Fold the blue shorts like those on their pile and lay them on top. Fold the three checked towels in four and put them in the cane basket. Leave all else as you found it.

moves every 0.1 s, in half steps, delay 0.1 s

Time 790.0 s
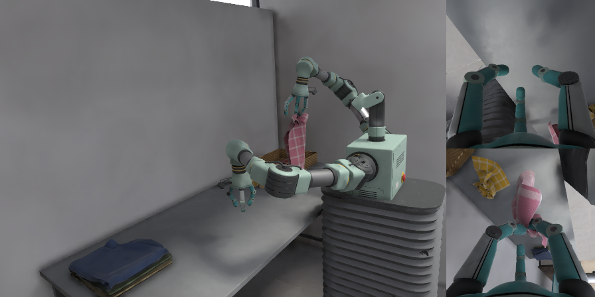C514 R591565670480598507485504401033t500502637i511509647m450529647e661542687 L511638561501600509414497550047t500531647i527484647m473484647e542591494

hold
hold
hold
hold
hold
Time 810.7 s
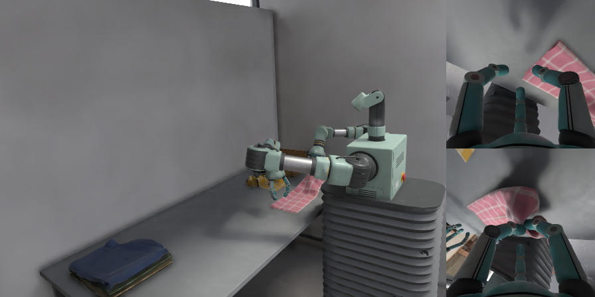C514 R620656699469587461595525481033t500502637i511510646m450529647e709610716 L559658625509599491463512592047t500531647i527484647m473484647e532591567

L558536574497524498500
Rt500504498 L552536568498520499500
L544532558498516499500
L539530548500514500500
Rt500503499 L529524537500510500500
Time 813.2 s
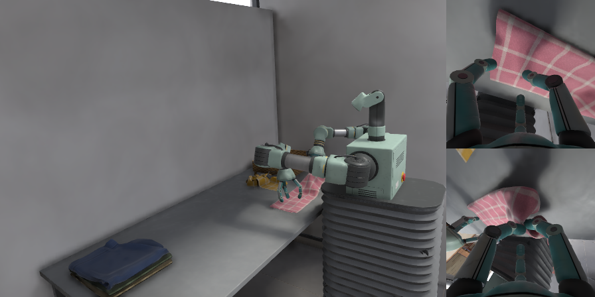C514 R620656699469587461595525481033t500502638i511510647m450529647e709610716 L573669644507599486482515597065t500511647i547472647m451472647e541597589

Rt500505495
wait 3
L499504497
L500514496503500499500
L500526496504500498500
L503534495505500496500
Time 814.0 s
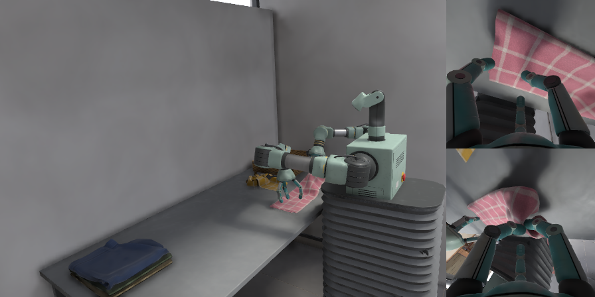C514 R620656699469587461595525481033t500502637i511509646m450529647e709610716 L573671644507599487482514597066t500510647i548472647m450471647e540598589

L502538497506500494500
Rt500505497 L502538497506500494500
L502532497
L502522497
Rt500505498 L502514497
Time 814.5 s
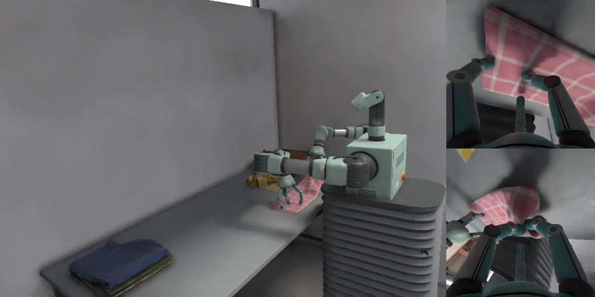C514 R620656699469587461595525481033t500502637i511510646m450529647e709610716 L573677644510599490482512598066t500509646i549471646m450471647e539604587

Rt500504498
L501508494
Rt500503499 L501506494
Rt500504498
Rt500505496
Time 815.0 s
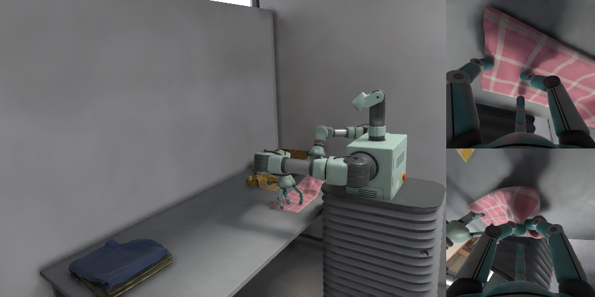C514 R620656699469587461595525481033t500502637i511510647m450529647e709610716 L574677644509599490482512598066t500508646i549471646m450471647e539603588

Rt500505495
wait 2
L500506496
Lt500497499i491506501
Li485509502
Lt500497499i489507503
Li483511500
L504506498i483512499
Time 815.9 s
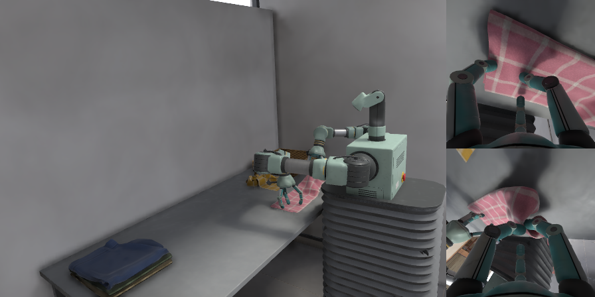C514 R620656699469587461595525481033t500502637i511509646m450529647e708610716 L573677644509599489482512598059t500505645i542474647m450471647e539603588

Rt500505497 Li483512498
Li485510498
Li487510498
Rt500504498 Li487509498
Li487509497
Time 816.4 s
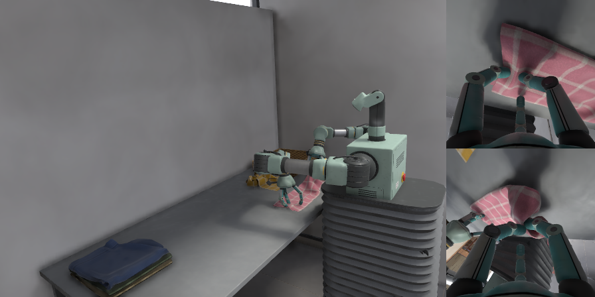C514 R620656699469587461595525481033t500502637i511510647m450529647e709610716 L574677644510599489482512598041t500504644i519488644m450471647e539604588

Li487509496
Rt500503499 Li486509494
Rt500504498 Li486509493
Rt500505496 Li485509493
Rt500505495 Li485509492
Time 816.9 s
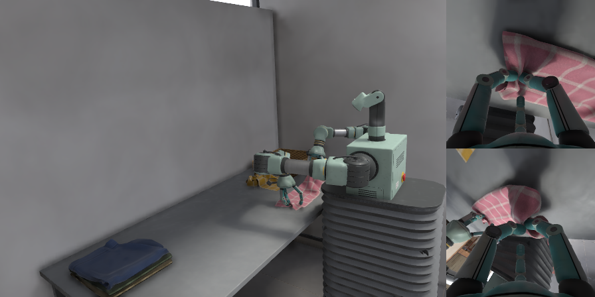C514 R620656699469587461595525481033t500502638i511510647m450529647e709610716 L574677644510599490482512598034t500505644i511493644m450471647e539604587

Li485509492
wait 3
R500496496 L499500497
R499494494 L501496498
R499492494 L501490498502500501500
R496490495 L501486498i485508491
